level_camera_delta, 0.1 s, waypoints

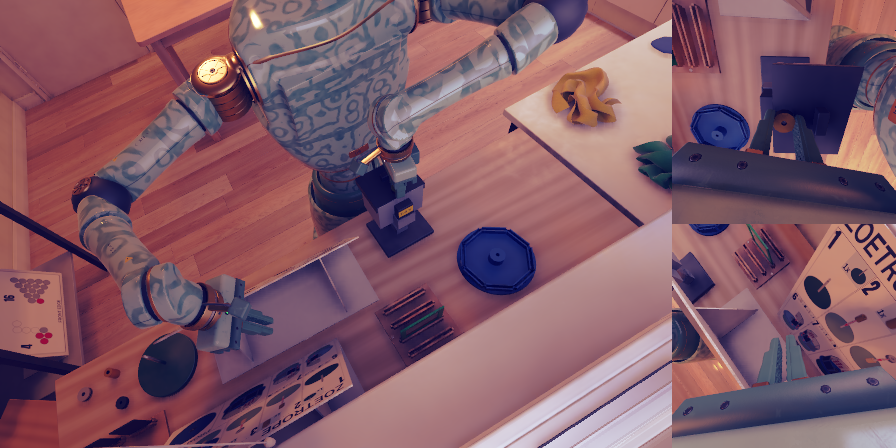R -236 620 171, 41 91 2, 5 0 -100, 8. L 20 681 484, 0 100 0, -27 1 96, 25. Base. Camera 1609, -15 85 50, 99 17 0

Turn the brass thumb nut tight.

R500501500500500500501 L499501500500601500475 B500500500
